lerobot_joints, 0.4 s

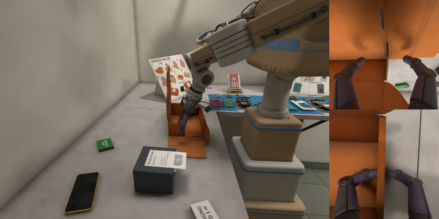R joints 63 14 -108 90 -53 -53 -114, 398 -124 8, 46 0 -89, 0 -100 0, 4, tips 0 -14 130, 0 6 130. L joints 67 12 -98 86 -65 -40 67, 417 102 46, 35 -4 -94, 1 100 -4, 86, tips 0 51 145, 0 -52 146. Torso joints 593. Base. Camera 414 800 412, 9 -92 -38, -100 -9 -1
{"right_j1.pos": 63.0, "right_j2.pos": 13.9, "right_j3.pos": -107.5, "right_j4.pos": 90.2, "right_j5.pos": -53.2, "right_j6.pos": -53.0, "right_j7.pos": -113.5, "right_grip.pos": 3, "right_thumb_x.pos": 0.0, "right_thumb_y.pos": -14.3, "right_thumb_z.pos": 129.5, "right_index_x.pos": 0.0, "right_index_y.pos": 6.2, "right_index_z.pos": 129.7, "left_j1.pos": 67.4, "left_j2.pos": 11.7, "left_j3.pos": -98.1, "left_j4.pos": 85.9, "left_j5.pos": -64.7, "left_j6.pos": -40.1, "left_j7.pos": 67.2, "left_grip.pos": 68, "left_thumb_x.pos": 0.0, "left_thumb_y.pos": 50.7, "left_thumb_z.pos": 144.8, "left_index_x.pos": 0.0, "left_index_y.pos": -51.6, "left_index_z.pos": 146.2, "t1.pos": 593.0, "forward.pos": 0.0, "left.pos": 0.0, "turn_left.pos": 0.0}

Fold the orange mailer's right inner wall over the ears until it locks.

{"right_j1.pos": 63.0, "right_j2.pos": 14.0, "right_j3.pos": -107.6, "right_j4.pos": 90.3, "right_j5.pos": -52.8, "right_j6.pos": -52.9, "right_j7.pos": -113.7, "right_grip.pos": 0, "right_thumb_x.pos": 0.0, "right_thumb_y.pos": -1.4, "right_thumb_z.pos": 121.5, "right_index_x.pos": 0.0, "right_index_y.pos": -14.4, "right_index_z.pos": 114.6, "left_j1.pos": 72.1, "left_j2.pos": 13.6, "left_j3.pos": -96.8, "left_j4.pos": 96.6, "left_j5.pos": -71.9, "left_j6.pos": -37.6, "left_j7.pos": 75.1, "left_grip.pos": 76, "left_thumb_x.pos": 0.0, "left_thumb_y.pos": 56.5, "left_thumb_z.pos": 146.3, "left_index_x.pos": 0.0, "left_index_y.pos": -56.2, "left_index_z.pos": 146.4, "t1.pos": 593.4, "forward.pos": 0.2, "left.pos": -0.1, "turn_left.pos": 0.0}
